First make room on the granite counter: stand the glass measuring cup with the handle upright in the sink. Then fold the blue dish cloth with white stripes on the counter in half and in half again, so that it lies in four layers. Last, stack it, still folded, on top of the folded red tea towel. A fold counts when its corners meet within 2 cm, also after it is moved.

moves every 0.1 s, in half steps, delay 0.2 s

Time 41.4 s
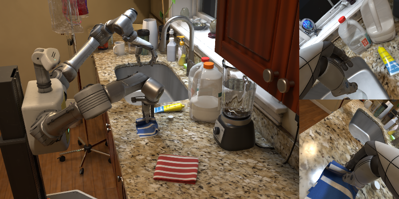C526 R492696596499600501485499599001t517540635i525558636m506557635r489552632e450623504 L492649659502600500401502483040t514477634i525421635m506421635r489421631e425626726

hold
hold
R498498499
hold
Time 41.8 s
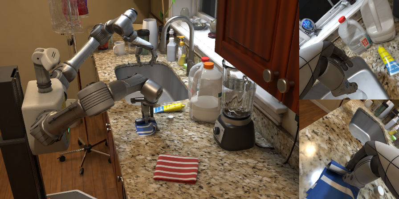C526 R492697598500600501485499599001t517540635i525558636m506557635r489552632e451623504 L492649659502600500401502483040t514477634i525421635m506421635r489421631e425626726

hold
R498498499
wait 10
R499498502t500499500i500501500m501501501r499503500
R497498503t499492500i500509501m501510501r500508500
R496498505t498486499i500517500m500517500r500519500
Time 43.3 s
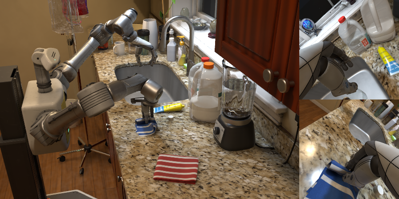C526 R492697598500600501485498599001t517540635i525558636m506557635r489552632e451623504 L492649659502600500401502483040t514477634i525421635m506421635r489421631e425626726

R496496507t498485500i500517500m500513499r500520500
R496496507m500511500r500513499
R496496505t499496500m500506500r500509500
R496496505r500505500
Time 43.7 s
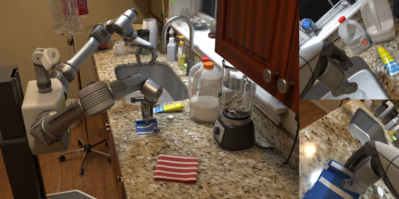C526 R492697599500600501485499599034t514525634i525576636m507574635r489573631e451623505 L492649659502600500401502483040t514477634i525421635m506421635r489421631e425626726

R498496506
R498496506
R496496505
R495488506498500499500
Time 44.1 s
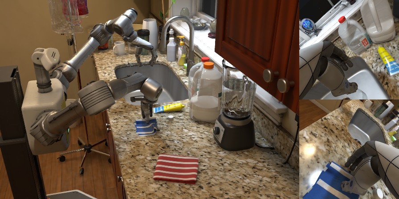C526 R491697600500600501485499599037t514524634i525577636m507577635r489578631e451622506 L492649659502600500401502483040t514477634i525421635m506421635r489421631e425626726

R492480506496500499500e503498505
R492478506494500498500e506502505
R493480505496500499500e506502505
R495486503497500500500e506502505
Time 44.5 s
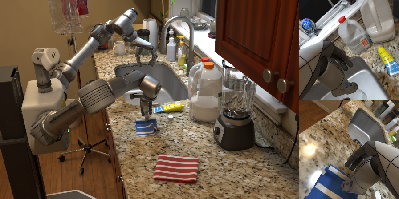C526 R491693601501600499485501599037t514524634i525577636m507578635r489578631e451622507 L492649659502600500401502483040t514477634i525421635m506421635r489421631e425626726

hold
hold
hold
hold
hold
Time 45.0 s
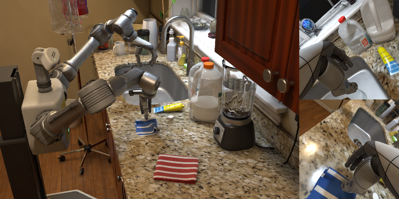C526 R490692602500600498485502599037t514524634i525577636m507578635r489578631e451622507 L492649659502600500401502483040t514477634i525421635m506421635r489421631e425626726

R496500502
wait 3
Rt500498500i500504499m500501500
Rt497483502i501521498m500512500r500505500
Rt494462497i500539493m500532496r500517500
Rt493450487i500551482m500552485r500545490
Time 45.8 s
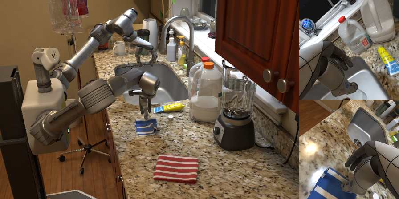C526 R490692602500600498485502599041t514522634i525580635m507579635r489579631e451622507 L492649659502600500401502483040t514477634i525421635m506421635r489421631e425626726

Rt495456480i499541479m500545481r500552482
Rm500531482r500542479
Rt499485489i500510493
Ri500504497r500508493
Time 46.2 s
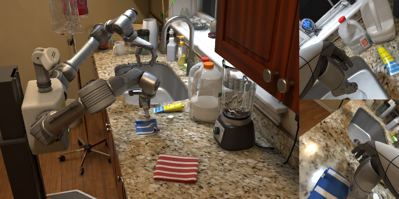C526 R490692602500600498485502599104t507476626i525637616m507633619r489630619e451622507 L492649659502600500401502483040t514477634i525421635m506421635r489421631e425626726

Rt500497496
hold
R497498495t500501501i500495505m500496504r500496504
R495500485t501505503i500492508m500492507r500492508
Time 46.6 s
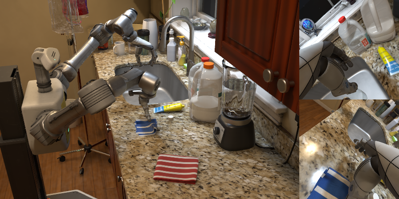C526 R490692602500600498485502599104t506461615i525643612m507643613r489643608e451622507 L492649659502600500401502483040t514477634i525421635m506421635r489421631e425626726

R494500479503500500500t501508507i500489510m500490509r500489510
R494500479504500501500t501511509i500489509m500489509r500489509
R494500479t501511508i500489508m500489508r500489508
R494502479503500500500t501511505i500489508m500489508r500490508
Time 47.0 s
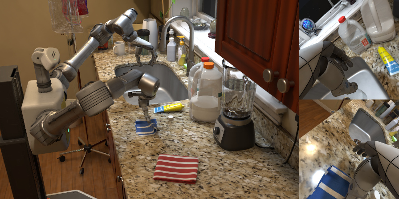C526 R489692598500600499485501599104t506469622i525631623m507632623r489632619e450623503 L492649659502600500401502483040t514477634i525421635m506421635r489421631e425626727

R494502479503500500500t501509504i500495504m500495504r500496503
R494500479503500500500i500495503m500496503r500496503
R494500479503500500500t500503501m500497502r500497502
R494502479503500500500t499495498i500495502m500497501
